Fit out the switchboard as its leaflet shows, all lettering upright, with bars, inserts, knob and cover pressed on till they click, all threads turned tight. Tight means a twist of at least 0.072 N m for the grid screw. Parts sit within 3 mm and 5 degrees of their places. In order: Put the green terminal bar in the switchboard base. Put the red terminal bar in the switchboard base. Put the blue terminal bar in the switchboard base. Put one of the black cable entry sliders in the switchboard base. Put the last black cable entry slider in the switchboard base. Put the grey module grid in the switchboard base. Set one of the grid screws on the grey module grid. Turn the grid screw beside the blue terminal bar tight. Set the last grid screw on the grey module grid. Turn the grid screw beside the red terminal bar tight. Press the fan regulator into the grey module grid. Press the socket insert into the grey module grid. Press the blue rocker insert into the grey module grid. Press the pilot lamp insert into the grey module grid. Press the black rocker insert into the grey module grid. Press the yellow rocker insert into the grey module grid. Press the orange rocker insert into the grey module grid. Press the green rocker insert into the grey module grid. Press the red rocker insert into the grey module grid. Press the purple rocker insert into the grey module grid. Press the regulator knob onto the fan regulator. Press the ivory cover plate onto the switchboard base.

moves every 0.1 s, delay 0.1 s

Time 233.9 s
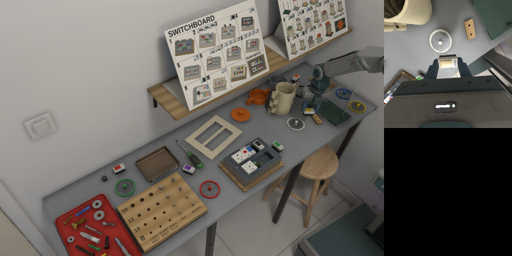C548 R633767518500600502600500493046e659651454

R445501464499522501500
R445501465499522500500
R445501465500521500500
R444502465500521500500
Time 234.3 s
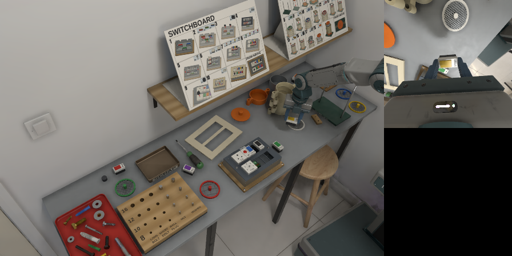C548 R614767505500600501594501467046e648656442

R445502464500521501500
R445502464499522501500
R446503465499522500500
R451504467499520500500
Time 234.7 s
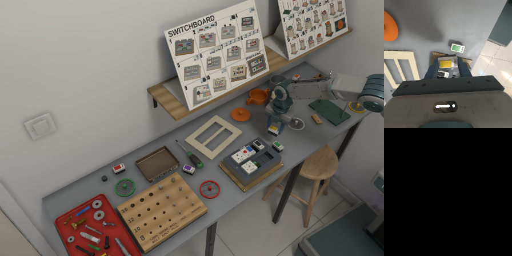C548 R588768490500600501578501438046e638664432

R458505470500517500500
R471505478500512501500
R483506486500507501500
R493505495
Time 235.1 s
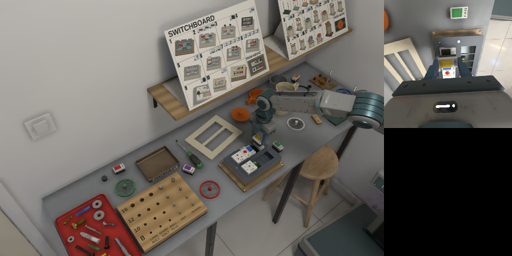C548 R571770478501600501561500421046e631674425

hold
R500500500500500500500
hold
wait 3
R500502500
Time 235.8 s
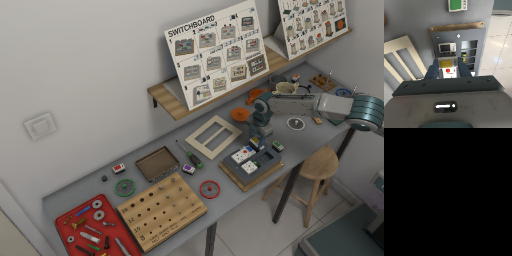C548 R569771477500600501559501419046e630675425

R501505500
R501509501
R501513501
R500516500
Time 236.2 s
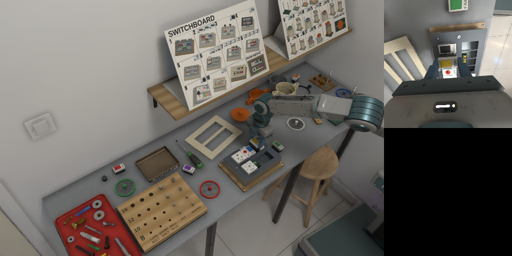C548 R569773477500600501559501419046e630676425

R500516500
R500514500
R501513501
R501510500
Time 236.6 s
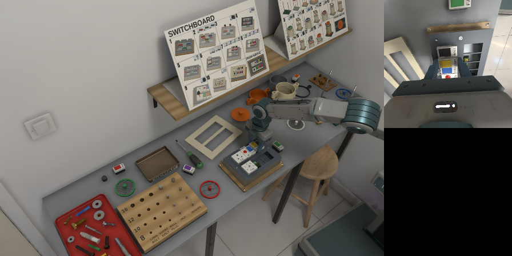C548 R569780477500600501559501419046e629680426

R501508501
R501507501
R501510501
hold
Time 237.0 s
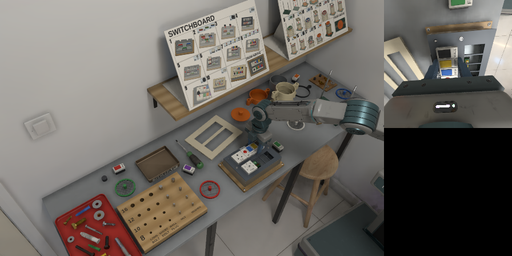C548 R569781477500600501559501419046e628681426

R501509501
R501506501
R501503501
R501502501
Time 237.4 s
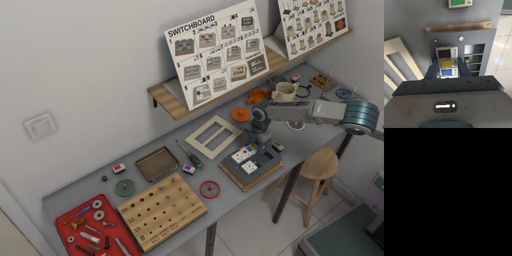C548 R569781477500600501559500419046e628681426

R501501501500500500510
R501500501500500500506
hold
hold
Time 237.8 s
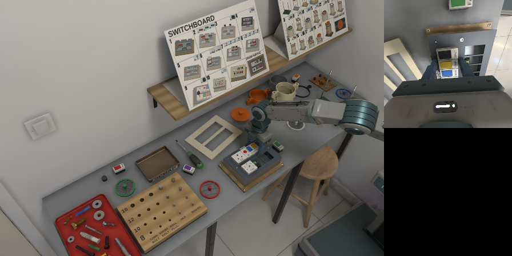C548 R569782477501600500559500419052e628681426

hold
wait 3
R500494500
R501488501
R504484506501497501500
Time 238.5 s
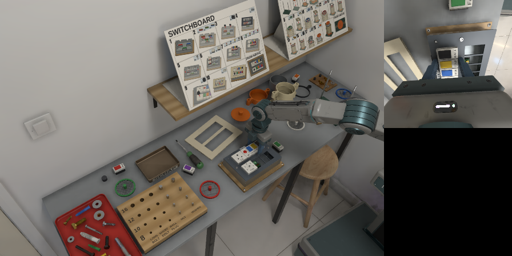C548 R569781477501600501559500419052e628681426

R509484514501492501500
R518484528501484502500
R527484540501477503504
R535484548503473504500
